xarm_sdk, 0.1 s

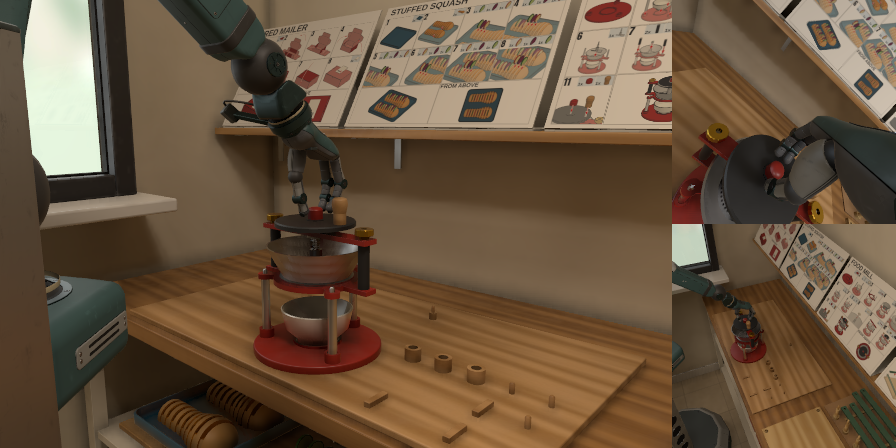R 416 -293 247, 2 0 -100, 74 -67 2, 33, tips 15 23 124, 24 71 125, 7 71 125. Base. Camera -472 -365 382, 98 4 -18, 4 -100 0
arm.set_servo_cartesian([415.8, -292.9, 247.5, 179.0, -0.8, 47.6])
arm.set_gripper_position(290)
arm.move_thumb(15.0, 22.9, 124.1)
arm.move_index(24.1, 70.5, 125.4)
arm.move_middle(6.6, 70.6, 125.2)
base.move(0.0, 0.0, 0.0)

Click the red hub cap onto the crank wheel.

arm.set_servo_cartesian([415.6, -292.4, 257.6, 179.0, -0.8, 47.6])
arm.set_gripper_position(294)
arm.move_thumb(15.2, 22.7, 124.2)
arm.move_index(24.1, 71.2, 125.3)
arm.move_middle(6.6, 71.3, 125.2)
